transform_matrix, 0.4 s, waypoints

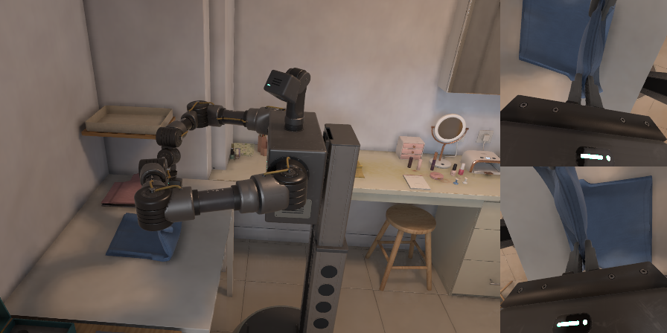R 526 -77 168, 5 26 -96, 100 6 7, 7. L 516 46 186, 9 -33 -94, -100 -7 -7, 9. Base. Camera 152 1264 1062, 3 -89 -46, -100 -5 3
right matrix: -0.074 0.996 0.052 0.526 0.963 0.058 0.263 -0.077 0.259 0.069 -0.963 0.168; gripper: 0.007
left matrix: 0.043 -0.995 0.090 0.516 -0.940 -0.071 -0.334 0.046 0.338 -0.070 -0.938 0.186; gripper: 0.009
base: 0.000 0.000 0.000

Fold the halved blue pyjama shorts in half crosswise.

right matrix: -0.077 0.995 0.060 0.547 0.963 0.058 0.264 -0.075 0.259 0.078 -0.963 0.150; gripper: 0.004
left matrix: 0.040 -0.994 0.098 0.540 -0.940 -0.071 -0.333 0.048 0.338 -0.078 -0.938 0.166; gripper: 0.004
